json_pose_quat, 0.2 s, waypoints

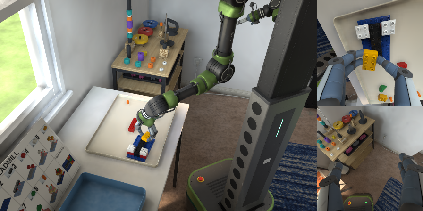R 512 -273 361, 72 1 -69, 1 -100 0, 126, tips 0 -75 146, 12 74 147, -12 74 147. L 103 570 91, -2 -1 -100, 85 53 -2, 25, tips 0 21 144, 12 -21 146, -12 -22 146. Base. Camera -880 1024 1166, 69 -36 -63, -44 -90 4
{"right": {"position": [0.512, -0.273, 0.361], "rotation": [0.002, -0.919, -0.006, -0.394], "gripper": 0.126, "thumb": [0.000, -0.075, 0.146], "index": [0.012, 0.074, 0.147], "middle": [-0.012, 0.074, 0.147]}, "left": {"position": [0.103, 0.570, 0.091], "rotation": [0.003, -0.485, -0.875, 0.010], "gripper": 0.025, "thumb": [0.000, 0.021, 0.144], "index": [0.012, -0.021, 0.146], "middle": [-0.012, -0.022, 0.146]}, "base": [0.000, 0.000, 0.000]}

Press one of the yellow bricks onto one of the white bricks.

{"left": {"position": [0.065, 0.595, 0.093], "rotation": [0.006, -0.396, -0.918, 0.014], "gripper": 0.011, "thumb": [0.000, -0.003, 0.133], "index": [0.012, 0.001, 0.137], "middle": [-0.012, -0.001, 0.138]}}
